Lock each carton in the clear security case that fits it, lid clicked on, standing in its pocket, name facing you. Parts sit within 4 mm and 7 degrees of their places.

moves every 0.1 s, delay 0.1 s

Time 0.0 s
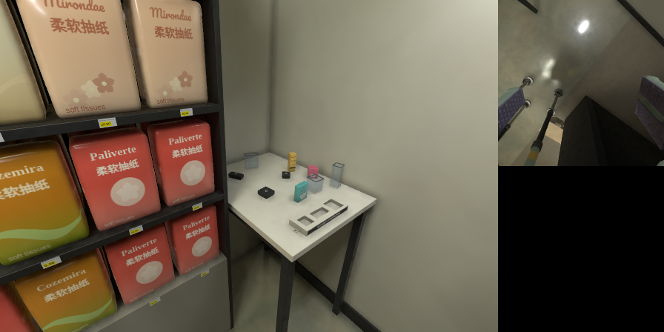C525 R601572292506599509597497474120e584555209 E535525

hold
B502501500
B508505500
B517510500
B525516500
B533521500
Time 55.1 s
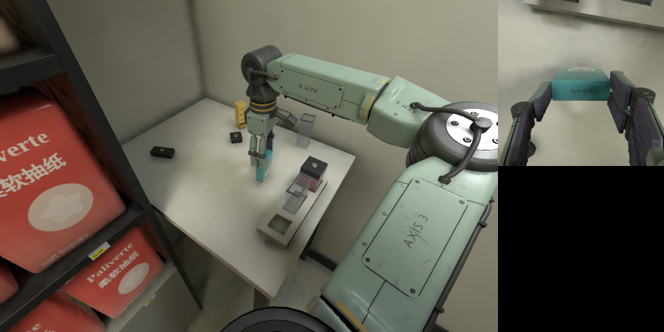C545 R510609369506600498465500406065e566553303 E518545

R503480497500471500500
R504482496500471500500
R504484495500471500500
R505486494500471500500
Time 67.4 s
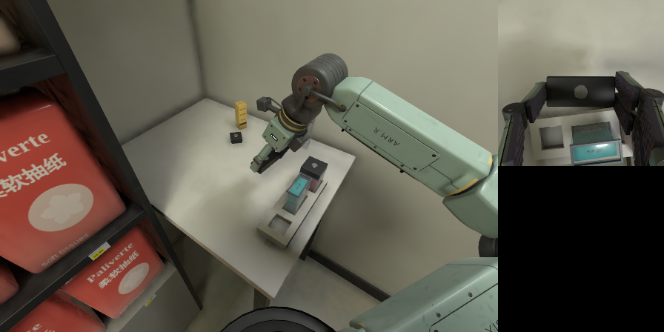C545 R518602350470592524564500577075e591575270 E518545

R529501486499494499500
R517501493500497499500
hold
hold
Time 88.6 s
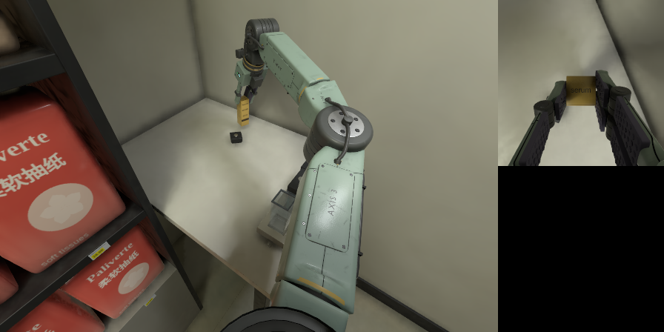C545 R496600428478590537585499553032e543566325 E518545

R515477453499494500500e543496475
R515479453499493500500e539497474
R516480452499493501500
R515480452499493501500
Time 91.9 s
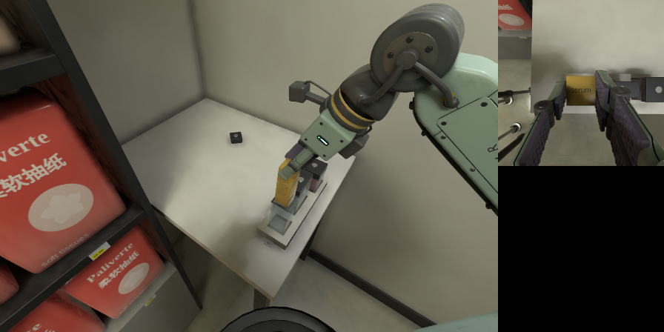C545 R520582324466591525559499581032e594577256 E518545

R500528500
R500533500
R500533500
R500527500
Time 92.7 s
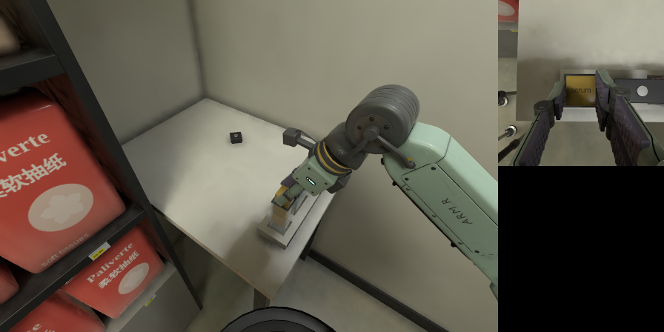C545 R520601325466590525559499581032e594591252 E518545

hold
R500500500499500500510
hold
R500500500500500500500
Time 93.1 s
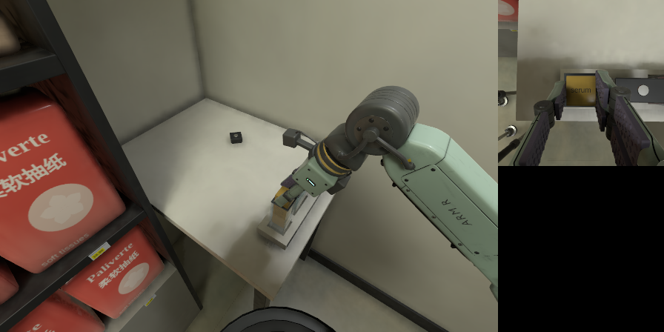C545 R520601325466591525559500581033e594590252 E518545

hold
hold
R500500500500500500492
hold
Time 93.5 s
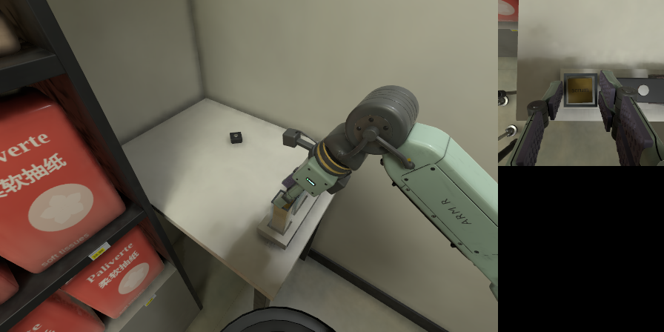C545 R520601324466591525559500581042e594590252 E518545

hold
hold
hold
R498492507500503500527
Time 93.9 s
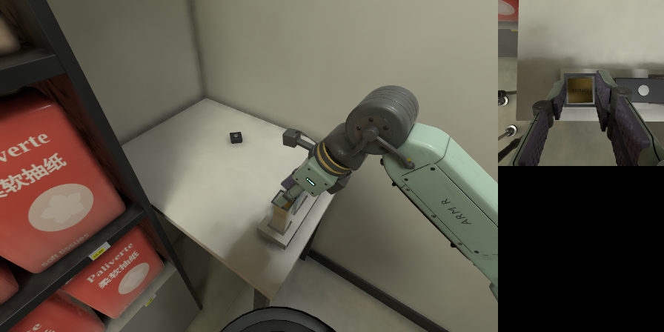C545 R520601324466591525559500581034e594590252 E518545

R495486516500507500500
R490488531500515500500
R486495545500523500500
R483500552500530500500
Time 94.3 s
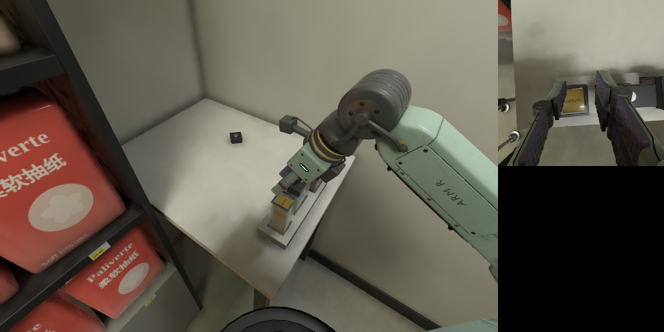C545 R517596334470591530571500571035e593580262 E518545

R483503552501533500500
R484504550502535500500
R485504549502537500500e476466544
R486505547501537500500
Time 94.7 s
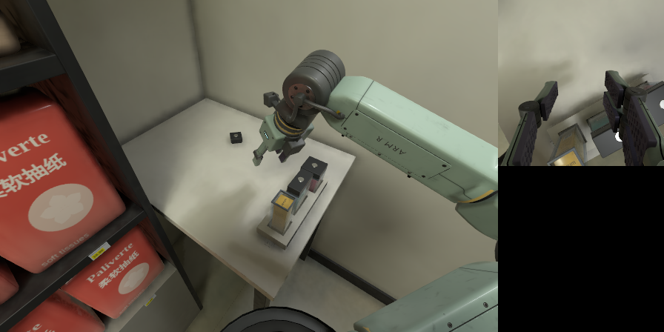C545 R509598358490591541597500523061e585564280 E518545

R485506547501537500500
R486507544502537500500
R485507543502537500500
R485509544501537500500
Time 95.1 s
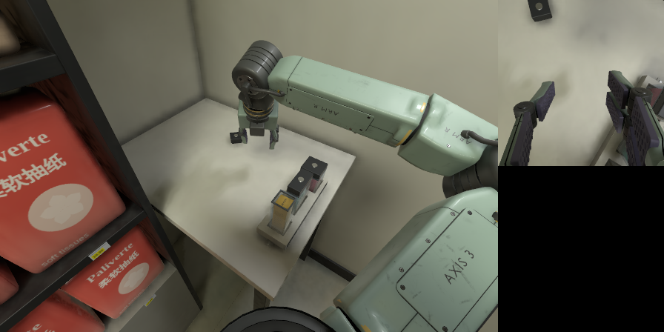C545 R503601377513591540595500470061e569553300 E518545

R485511544501537500500
R484513544501537499500
R483515543501537499500
R482519544501536499500
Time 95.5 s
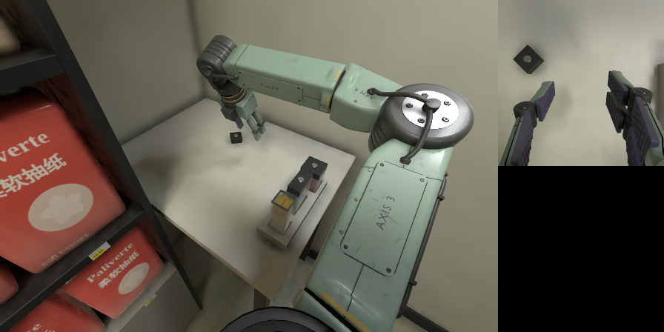C545 R498605393530590530572499430061e545552319 E518545

R482522544501535500500
R481525541501531500500
R482526535501526499500
R486524526501519499500
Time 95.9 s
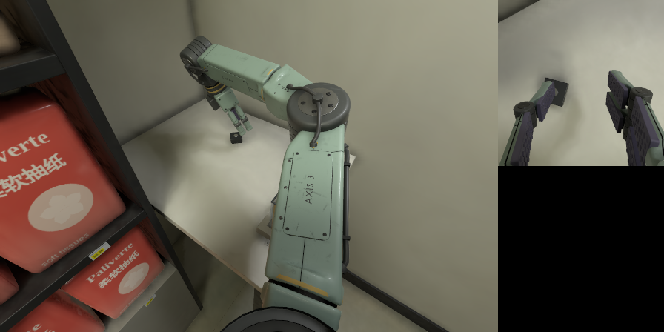C545 R490614411541590513532499405061e516563332 E518545

R490519518501513499500
R495512510501507499500
R497506504
R500502501501500500500
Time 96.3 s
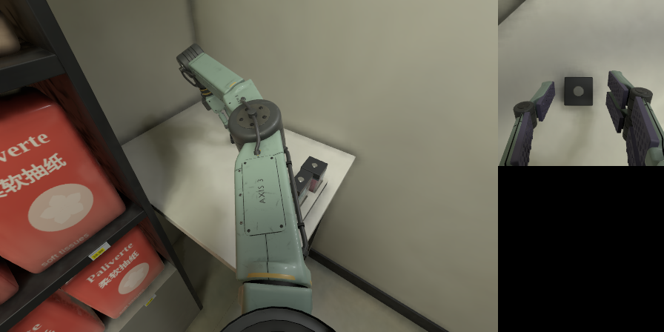C545 R487620417544590506515499401061e502569334 E518545

hold
hold
R499507500
R498515500
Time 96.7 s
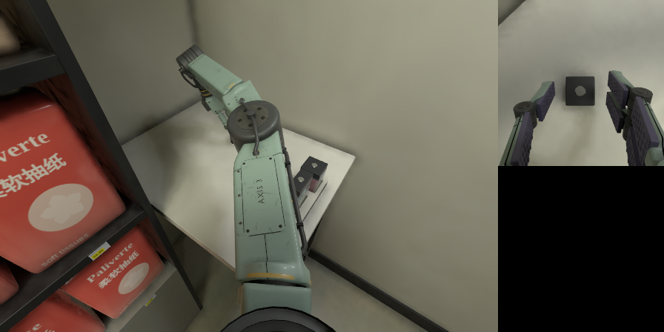C545 R486621417543590507515500401061e503569334 E518545

R499520500
R499520500
R500516500
R500511500
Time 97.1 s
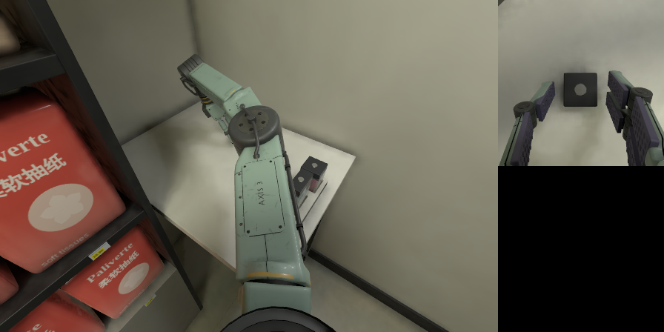C545 R486629417543590507515500401061e503573334 E518545

R500506500
hold
hold
hold
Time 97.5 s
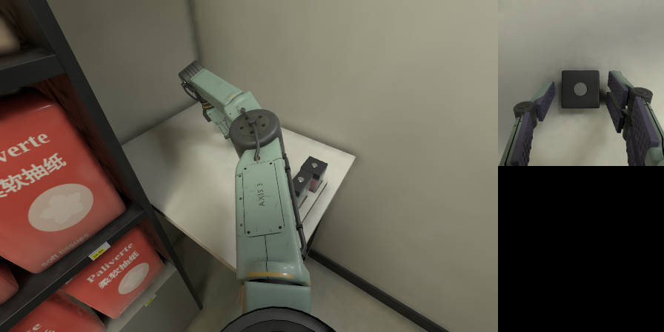C545 R486631417543590507515500401061e504574334 E518545

hold
hold
R500499500
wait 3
R500500500500500500477
hold
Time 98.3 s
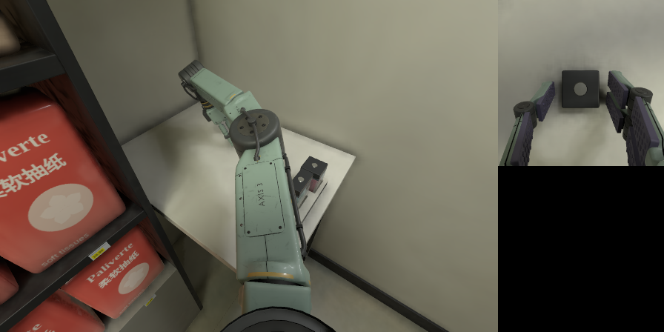C545 R486631417543590507515500401061e504573334 E518545

hold
hold
hold
hold
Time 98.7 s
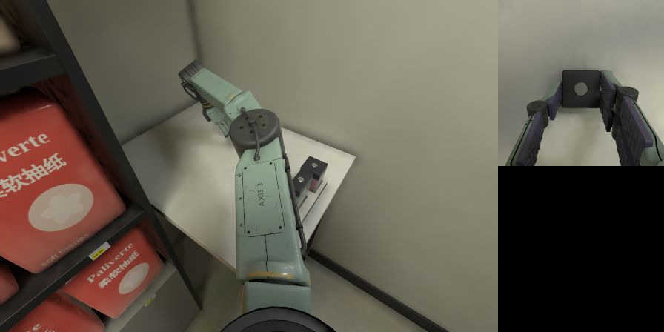C545 R486631417543590507515500401043e504573334 E518545

R501494500500499500500
R501483500500497500494
R502470495500491500500
R504460487500483500500
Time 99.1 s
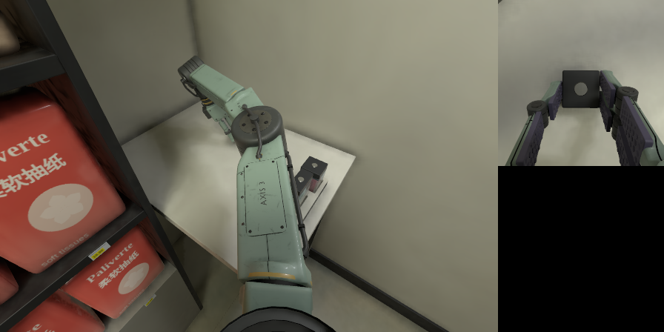C545 R486622416543590511524500403042e507569334 E518545

R508458478500476500500
R510463470499472500500
R511471465499472500500e560476477
R511477464499472500500e556481474
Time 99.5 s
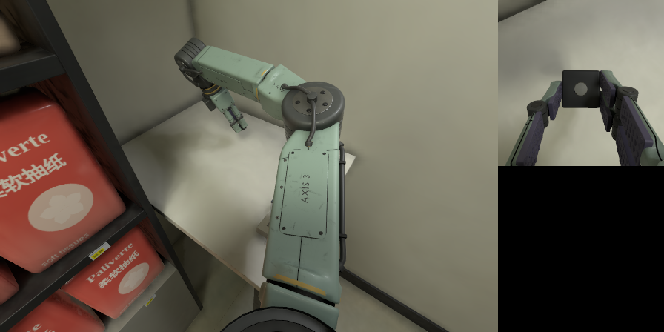C545 R490609406537589525556501417042e531556326 E518545

R512481464499471500500
R511485464498471500500
R510488465498471500500e548507473
R510489466499471501500e547515473
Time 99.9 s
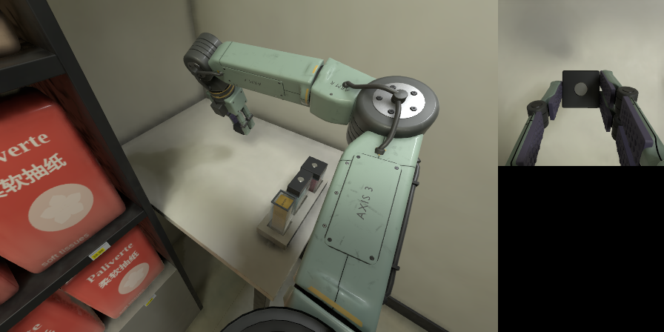C545 R494601390524590538585500447042e553552314 E518545

R511490466499471501500e544513470
R511489465499470500500
R511490464499470500500
R511492465499471500500
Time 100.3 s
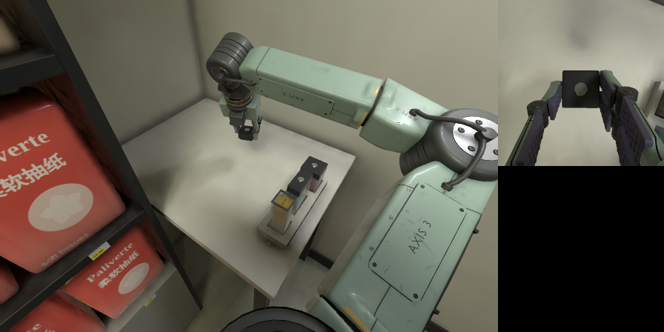C545 R499597374504590544600500492042e570556300 E518545

R511493464499471500500
R511494464499471500500e529515463
R512495462499471501500e528519461
R512495461499471501500
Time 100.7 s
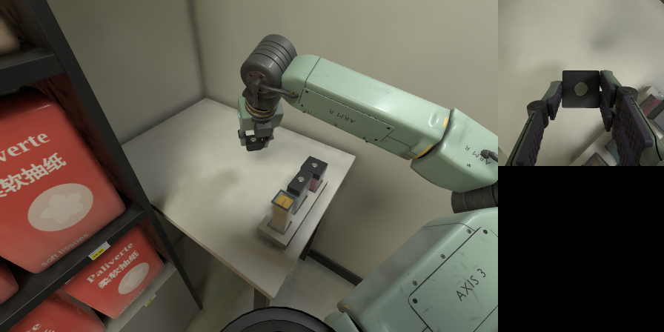C545 R504594358486590542594500533042e583563285 E518545

R513497459499470500500
R514499457499470500500
R515500455499472501500
R516500454499474501500
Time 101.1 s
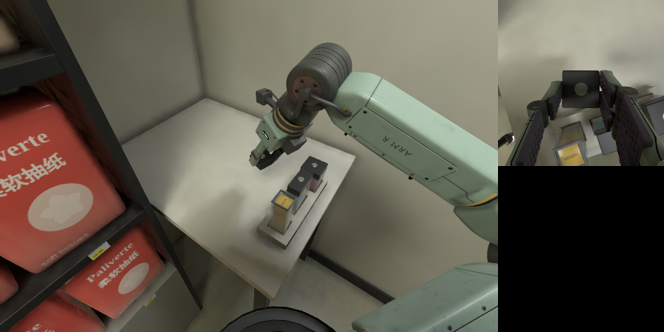C545 R509593342472590534576500565042e591576270 E518545

R514501459500478500500
R510502471499485500500
R506502483499491500500
hold
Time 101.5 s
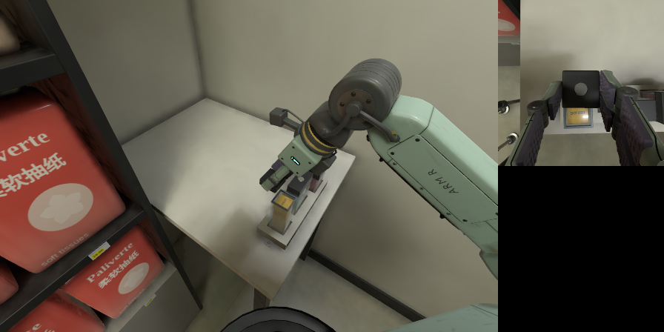C545 R514594329465590526559500581042e593584261 E518545

R501500498
hold
hold
R507500496
R513502491
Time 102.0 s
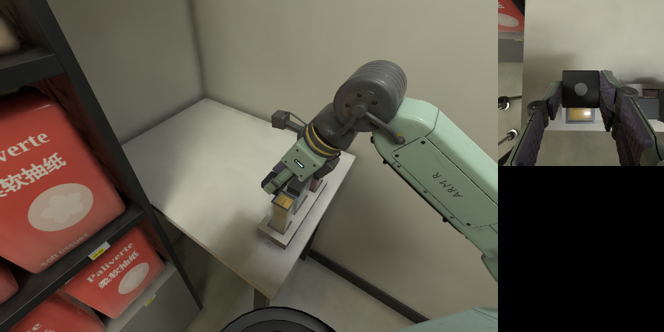C545 R515594328465590526558500581042e594585259 E518545

R515505489
R512508491
R507509495
R502509498
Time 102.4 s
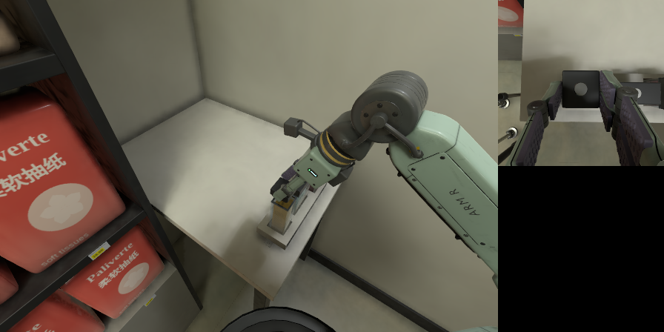C545 R520597324464590526558500581042e594590253 E518545

R500510500
R500509500
hold
hold
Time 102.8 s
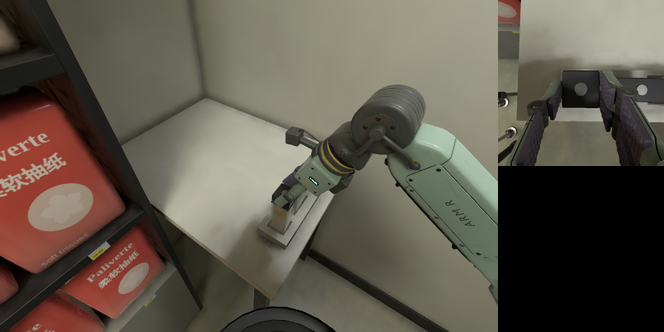C545 R520600324464590526558500581042e594592252 E518545

R500501500
hold
R500501500500500500510
R500501500500500500509
hold
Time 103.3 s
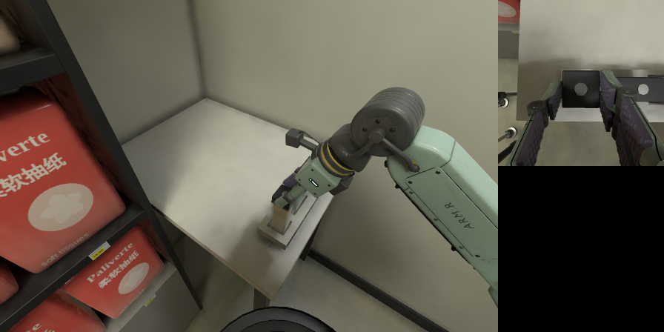C545 R520600324464590526558500581049e594593252 E518545

hold
R500498500
R499488501
R497480502
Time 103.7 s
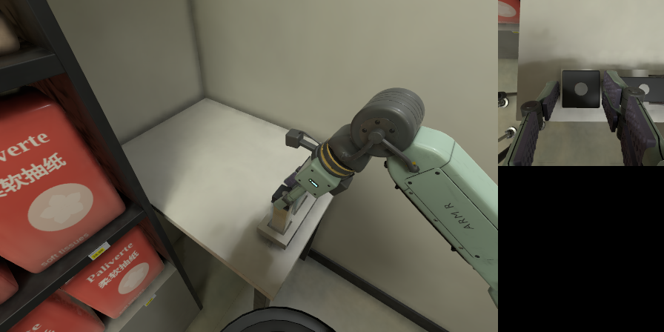C545 R520599324464590526558500581052e594591252 E518545

R491484504
R486494506
R489499505
hold
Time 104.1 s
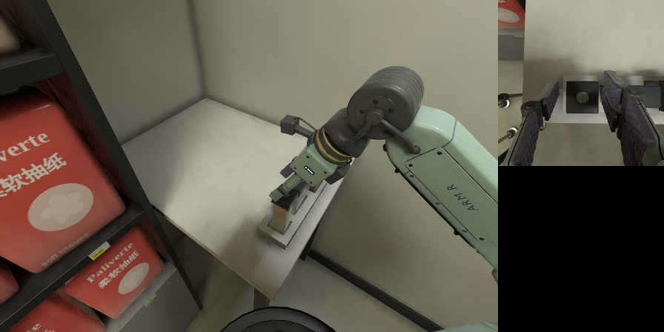C545 R516594326464590526558500581052e594586257 E518545

hold
hold
R500500500500500500460
R500500500500500500460
